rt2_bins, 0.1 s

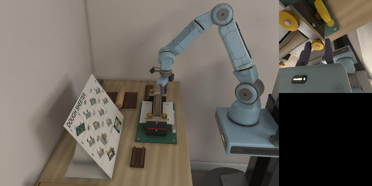R 488 -65 125, -1 -1 -100, -39 -92 1, 38. Base. Camera 521 1126 783, 8 -86 -50, -100 -9 -1

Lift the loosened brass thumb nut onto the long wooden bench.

0 126 130 129 129 127 86 100 128 128 128
